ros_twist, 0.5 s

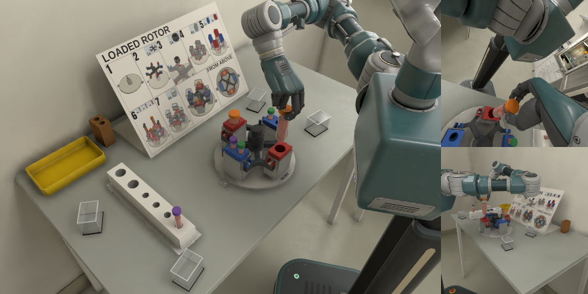R 266 -153 1025, 0 0 -100, -70 72 0, 27, tips 16 24 125, 24 67 125, 6 66 125, -10 42 56, -22 42 51. Base. Camera 263 551 1583, 17 -69 -71, -97 -23 -1

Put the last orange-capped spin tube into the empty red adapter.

twist: {linear: {x: -0.002, y: -0.002, z: -0.009}, angular: {x: 0.00, y: 0.00, z: 0.01}}
gripper: {position: 0.013}
thumb: {thumb_x: 0.000, thumb_y: 0.000, thumb_z: 0.000}
index: {index_x: 0.000, index_y: 0.000, index_z: 0.000}
middle: {middle_x: 0.000, middle_y: 0.000, middle_z: 0.000}
ring: {ring_x: 0.001, ring_y: 0.002, ring_z: -0.002}
little: {little_x: 0.000, little_y: 0.000, little_z: 0.000}
cmd_vel: {linear: {x: 0.000, y: 0.000}, angular: {z: 0.000}}
